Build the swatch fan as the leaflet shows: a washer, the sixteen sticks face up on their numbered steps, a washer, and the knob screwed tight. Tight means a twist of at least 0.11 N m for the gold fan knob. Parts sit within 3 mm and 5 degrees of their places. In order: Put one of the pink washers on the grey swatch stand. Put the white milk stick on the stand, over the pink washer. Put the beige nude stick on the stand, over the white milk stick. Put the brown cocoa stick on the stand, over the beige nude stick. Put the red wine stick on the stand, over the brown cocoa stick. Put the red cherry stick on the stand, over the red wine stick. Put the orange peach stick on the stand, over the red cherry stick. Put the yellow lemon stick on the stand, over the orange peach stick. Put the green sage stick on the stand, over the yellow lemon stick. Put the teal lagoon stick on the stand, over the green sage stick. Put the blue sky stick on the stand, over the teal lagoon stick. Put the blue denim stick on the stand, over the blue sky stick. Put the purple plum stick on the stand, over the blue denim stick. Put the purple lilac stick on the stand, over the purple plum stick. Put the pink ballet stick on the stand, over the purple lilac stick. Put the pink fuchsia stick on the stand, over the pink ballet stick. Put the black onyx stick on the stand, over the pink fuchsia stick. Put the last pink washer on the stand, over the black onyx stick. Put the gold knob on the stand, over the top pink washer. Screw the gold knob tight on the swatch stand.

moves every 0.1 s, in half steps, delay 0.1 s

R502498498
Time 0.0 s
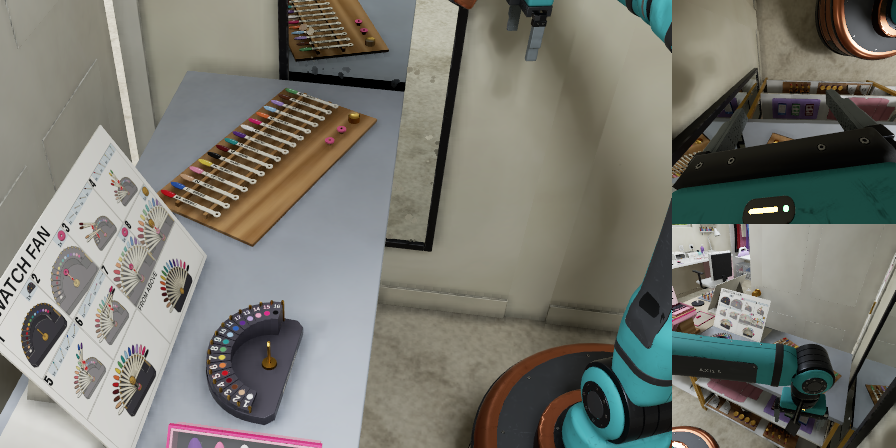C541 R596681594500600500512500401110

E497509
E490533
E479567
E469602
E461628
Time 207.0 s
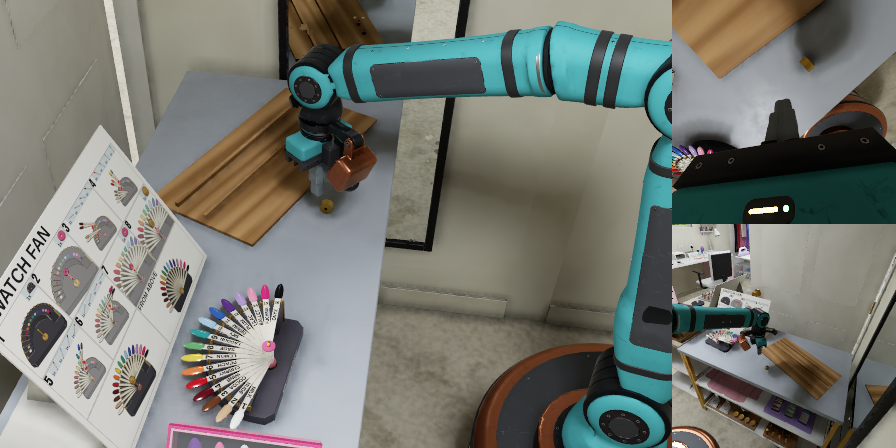C541 R499718523500600500575500566000

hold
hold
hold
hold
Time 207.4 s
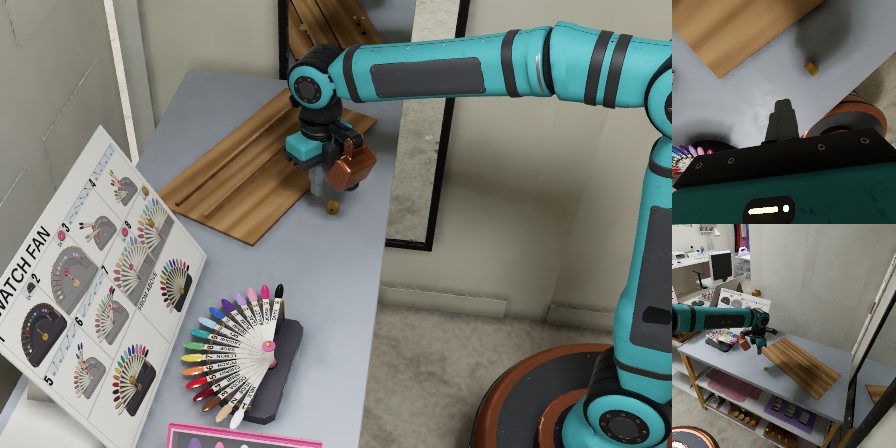C541 R499718523500600500575500566000

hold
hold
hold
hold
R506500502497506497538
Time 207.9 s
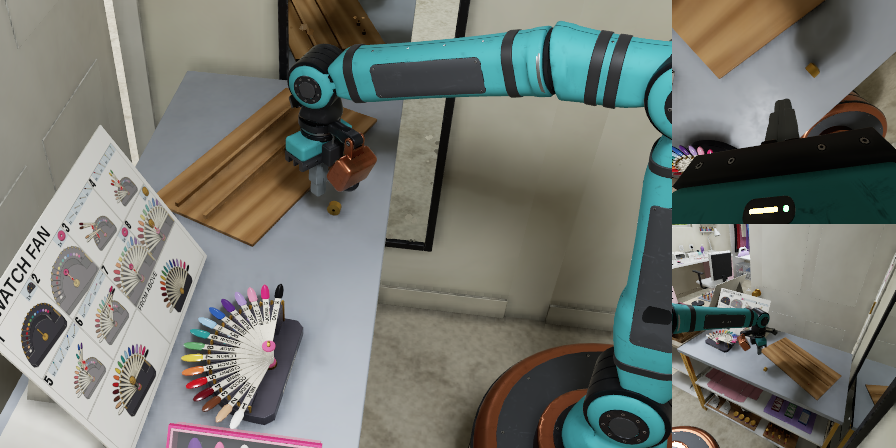C541 R499718523500600500575500566000

R506502508493512493500
R513508519484526488500
R516514531474538484500
R522520543465550480500
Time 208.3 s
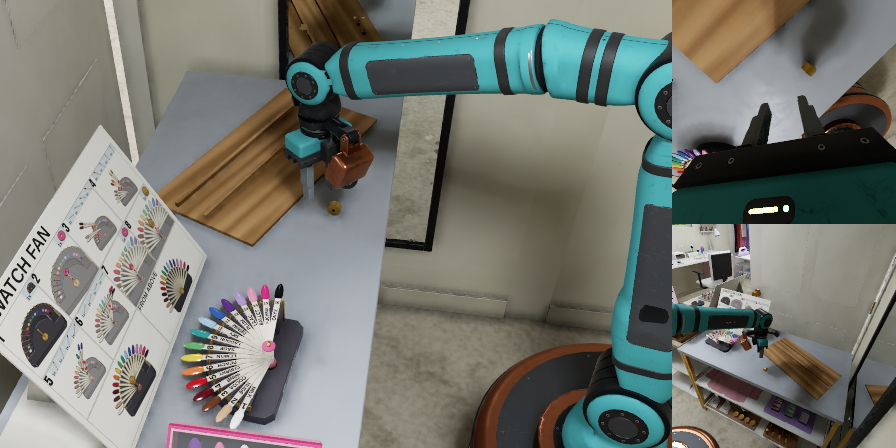C541 R500719525504600494581500559038

R525524551457560478500
R529526554451564481500
R528524553448566485500
R528524554446566490500
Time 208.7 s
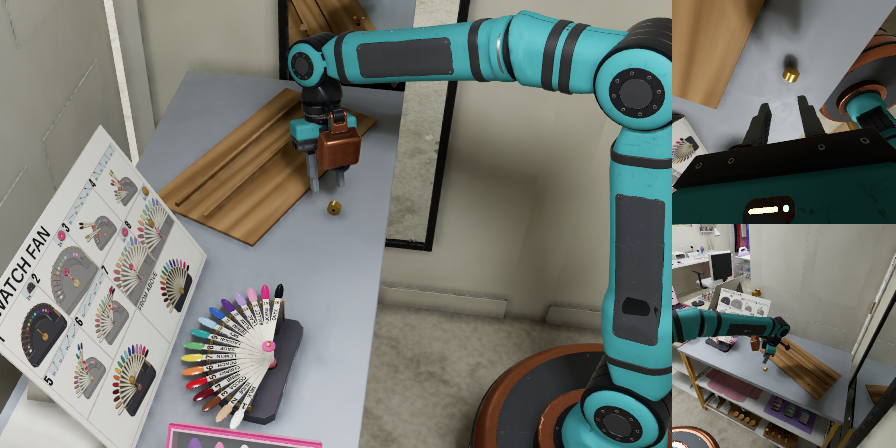C541 R504723533509594467596501528038

R527524552446566493500
R521528537450560499500
R515532521456554502500
R508528502468540504500
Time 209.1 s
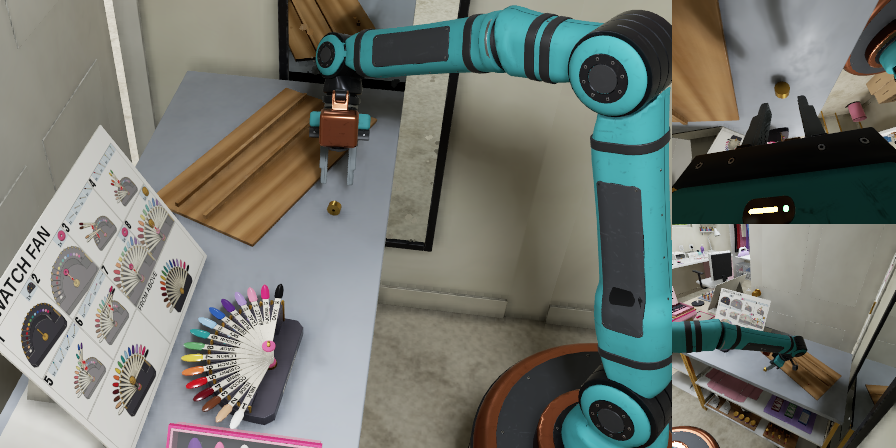C541 R508728541494579439600500491038

R503518494478528505500
hold
R501500496
hold
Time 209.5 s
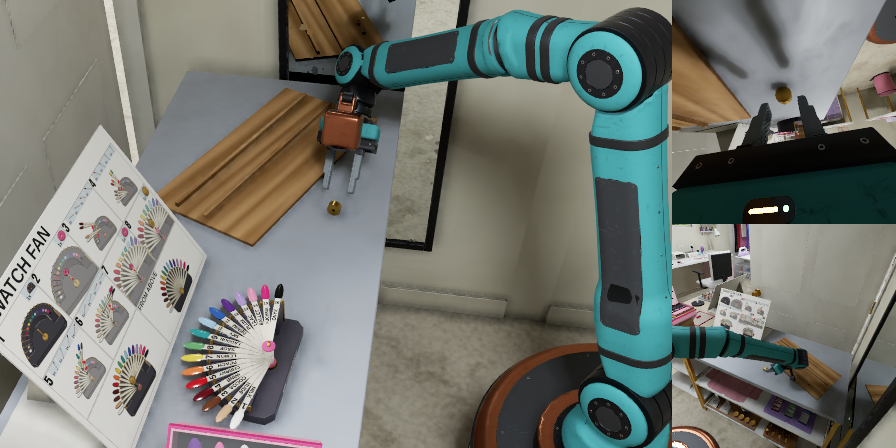C541 R509731541482571431597500475038

hold
R500506492
R497514482
R495526472
R493532467500502500500
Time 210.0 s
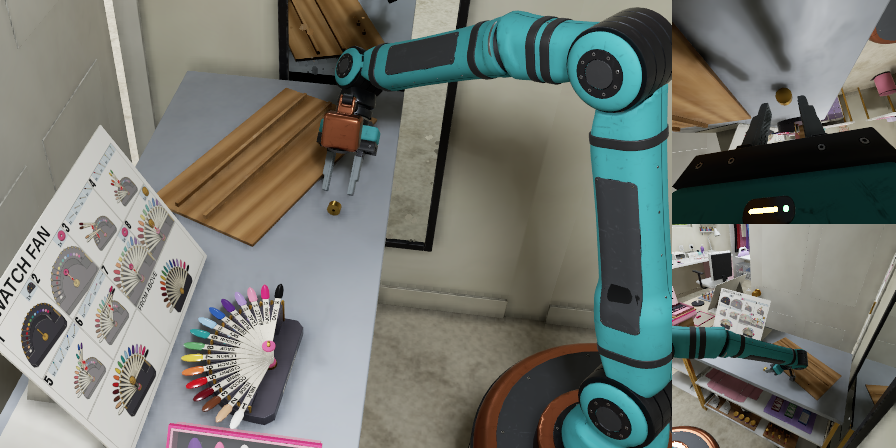C541 R508733539482571431597500475038

R495528472
R499518480
R499508490
R500502494500500500462
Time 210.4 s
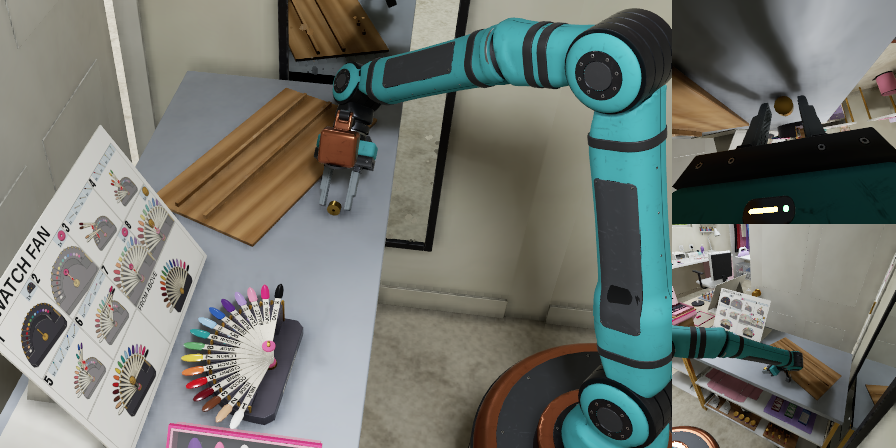C541 R507738535482571432597500474038

hold
hold
hold
R501496498502500499500
R501496498506500498500
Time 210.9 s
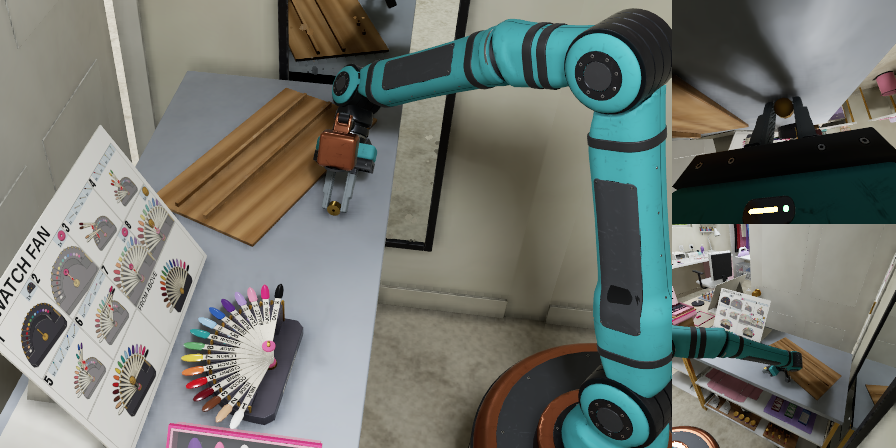C541 R507738535482571432597500474025

R501494498512500497500
R501494498523500494500
R501492496537500490500
R500492494549500489500
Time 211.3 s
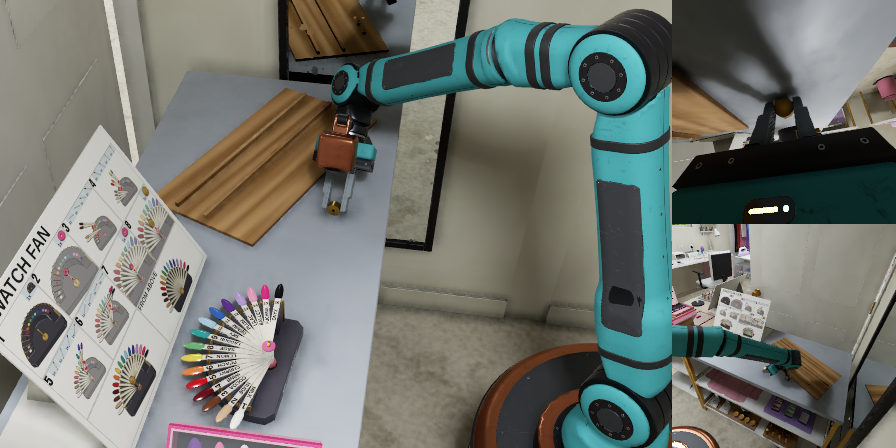C541 R507738535483575436597500474025

R500492494558500486500
R500494494562500485500
R500494494564500483500
R500496492562500483500
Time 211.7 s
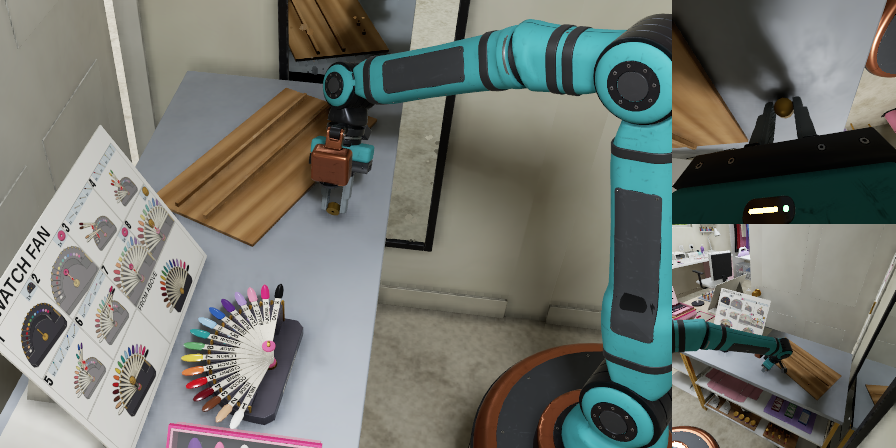C541 R507738534491593466597500474025

R500498492562500483500
R500500494562500485500
R500500494562498485500
R500498494558498486500
